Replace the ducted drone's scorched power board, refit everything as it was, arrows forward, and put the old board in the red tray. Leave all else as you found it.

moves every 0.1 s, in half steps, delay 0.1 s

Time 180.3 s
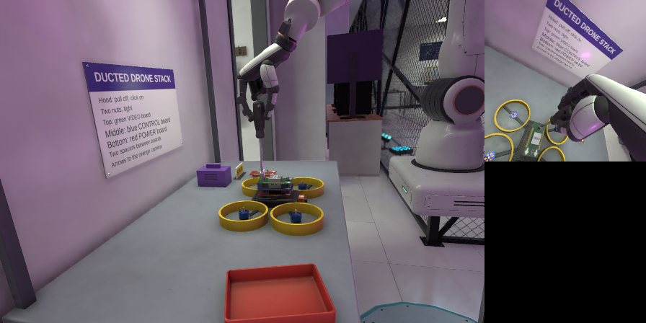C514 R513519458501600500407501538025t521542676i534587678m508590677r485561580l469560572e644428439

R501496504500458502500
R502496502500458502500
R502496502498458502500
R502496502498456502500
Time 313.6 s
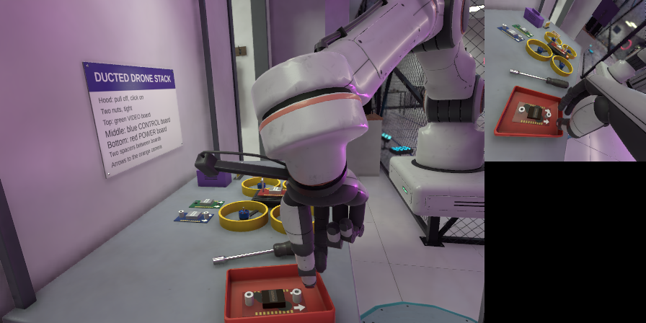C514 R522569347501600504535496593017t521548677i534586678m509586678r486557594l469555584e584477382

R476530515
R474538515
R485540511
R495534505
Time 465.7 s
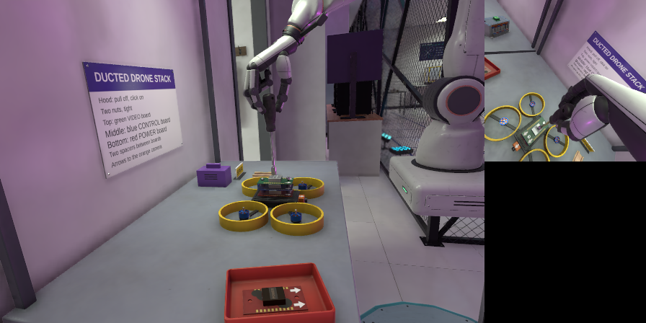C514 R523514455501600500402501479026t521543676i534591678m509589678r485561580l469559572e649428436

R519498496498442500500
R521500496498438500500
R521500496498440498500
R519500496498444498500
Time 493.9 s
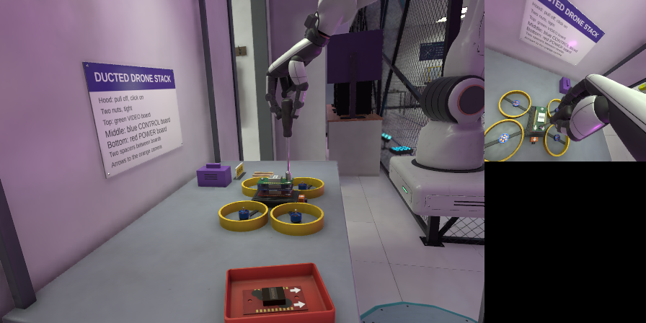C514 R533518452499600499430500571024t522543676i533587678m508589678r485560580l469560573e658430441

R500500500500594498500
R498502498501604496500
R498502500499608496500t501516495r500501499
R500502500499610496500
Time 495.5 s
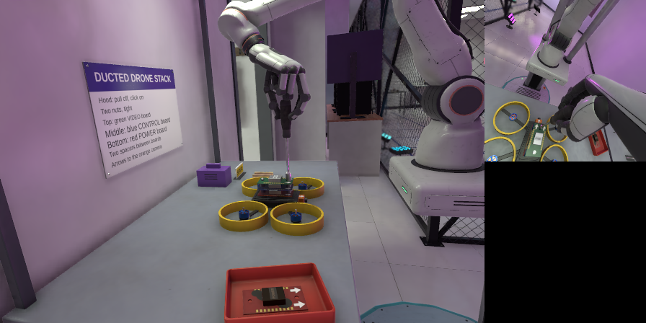C514 R533519453501600501578500437024t521543676i533586678m508589677r486561579l469560572e602436448

R502498500497510504500t500499500i500501500m500499500
R502500500497488504500m500501500
R504500499500476502500t500499500i500502500m500502500
R502500498500464500500t500499500i500502500m500503500
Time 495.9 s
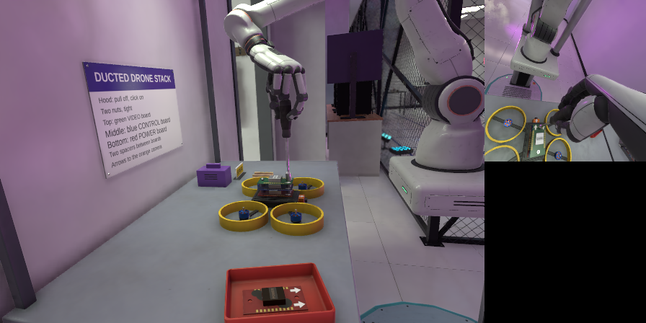C514 R533518453500600500573500432027t521541676i533588678m508589678r486561579l469560572e603436448

R502500498500448500500t500497500i500503500m500504500
R500500498502430500500t500491500i500511500m500510500r500497504l500500503
R502500498502410500500t500493500m500508500r500497509l501497507
R502500498502398498500r500497509l500498505
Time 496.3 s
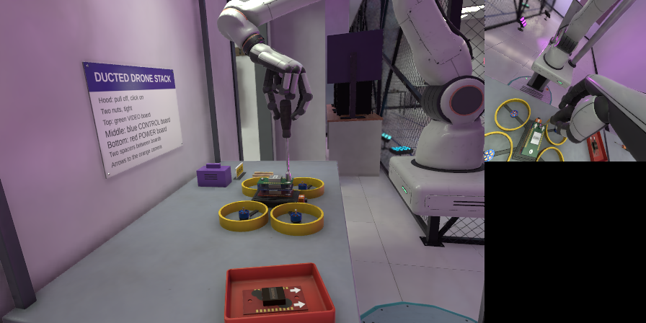C514 R533519453499600500593501464035t521537676i533592678m508595678r486560580l469560573e601437445

R502498498502396498500r500499504l501497507
R502498498502396500500r500500503l501498505
R504498499502396500500r500500503
R504496499504396501500l501500503
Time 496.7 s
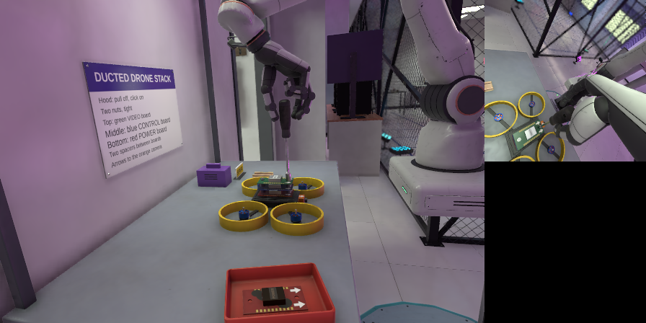C514 R532519453500600499588501548046t521533676i534600678m508600678r486557589l469555582e609433437

R502496500504396501500r500500503
R502496498502394502500r500500503
R504496499502394502500
R504494501502396502500
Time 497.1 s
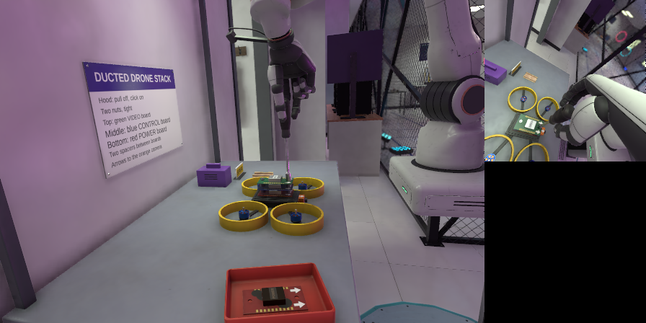C514 R532519453500600500537500593046t521533676i534600678m508600678r486557593l470556584e623429436

R504496501502398502500
R502496500499394504500
R504496501499396504500
R504494503501410504500
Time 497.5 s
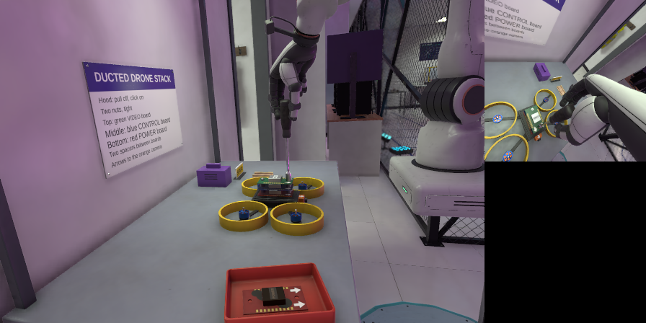C514 R532519452501600500451501587046t521533676i534600678m508600678r486557594l470556585e654429441

R502496502499430504500
R502496500499442504500
R502496502499448504500
R502496502499452504500
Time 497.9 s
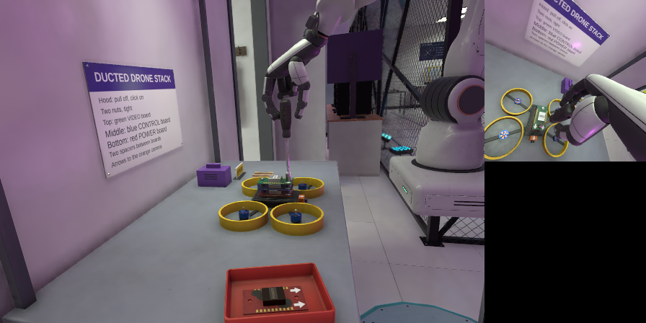C514 R533519452501600501413501550046t521533676i534600678m508600678r486557594l470556585e664431439

R500498502497456504500
R500498502497458504500
R499496504500460502500
R499496504500460502500
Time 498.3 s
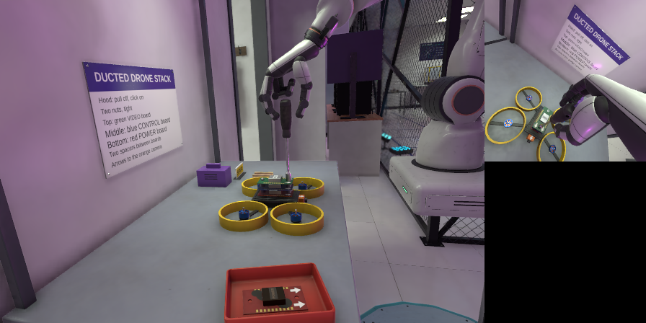C514 R533519452501600501402500519046t521533676i534600678m508600678r486557594l470556585e665431435

R500498502498458502500
R502500502498458502500
R500498502498458502500
R500498502498458502500
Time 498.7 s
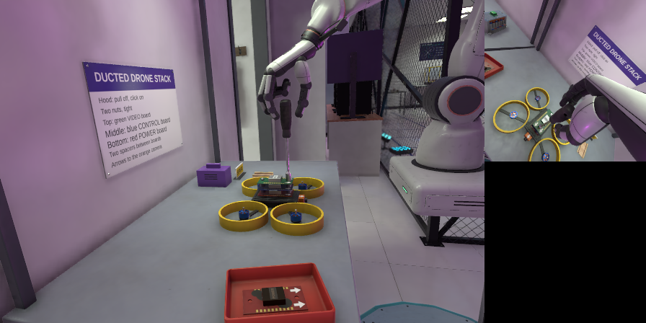C514 R533519452500600501401500487046t521533676i534600678m508600678r486557594l470556585e660430433

R500498502500456500500
R500500502500450500500
R500500502498442500500
R499500504498438500500
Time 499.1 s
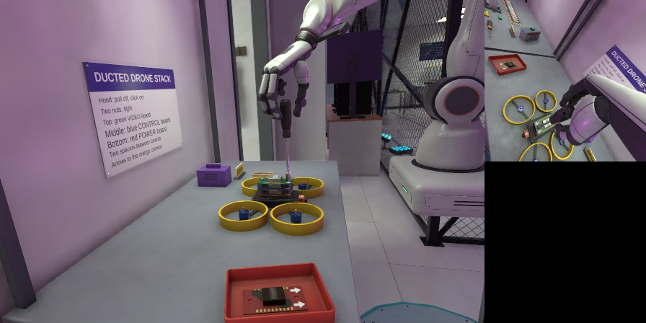C514 R533518452500600501412500452046t521533676i534600678m508600678r486557594l470556585e650428435

R499500504498432500500
R500502502498422498500
R500502502500414498500t501503500i500497500m500496500
R500502500500404498500t501504500i500496500m500495500
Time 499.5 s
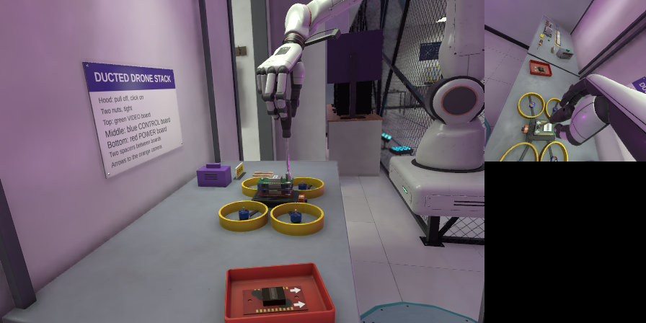C514 R533518453499600501450500413046t521533676i534600678m508600678r486557594l470556585e633428442

R500502500499406496500i500496500
R500502500499424496500t500503500i500497500
R500502500499446496500t500501500i500499500
R502500500501470496500t500498500
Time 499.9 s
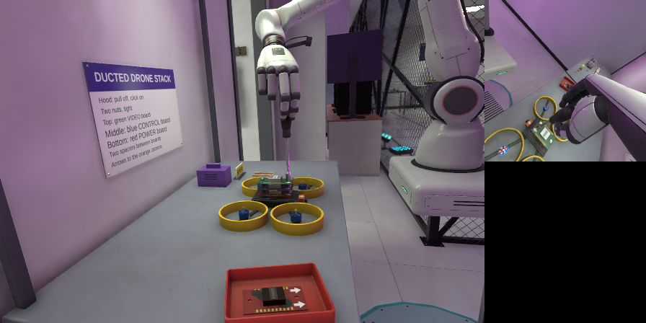C514 R533518453498600500511500401037t521537676i534595678m508595678r486557594l470556585e617431448

R502500500501486496500t500503500i500496500m501495500
hold
Ri500496500m500495500
Rt500503500i500496500m500495500
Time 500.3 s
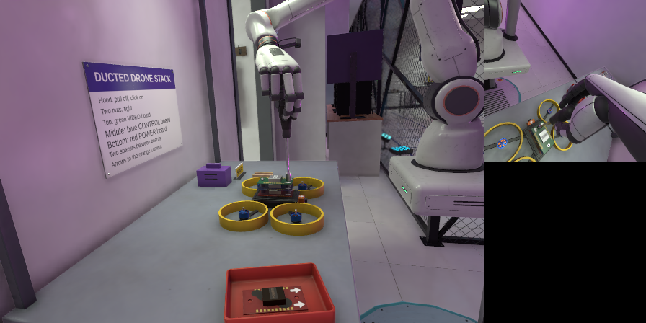C514 R533519453500600500521500402031t522539676i534592678m509591678r486557594l470556585e614432449

Rt500498500i500496500m499500500
R502498500500506500500i500495500m500501500
R502498500500528500500t500499500i500495500
R504496501500552500500t500506499i500499499m500496499r500500499l500500499
